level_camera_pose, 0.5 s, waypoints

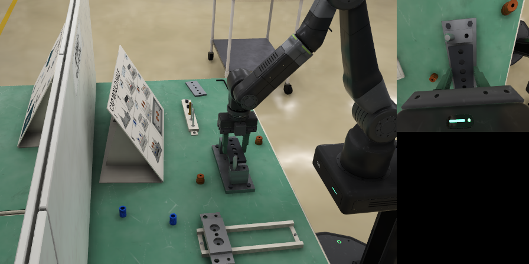R 148 835 1143, 0 100 0, 99 0 16, 50. Base. Camera 917, 2 56 83, 100 -4 0
R537709536500600500599500516050 B500500500

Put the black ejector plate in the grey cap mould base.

R537711536500600500599500516040
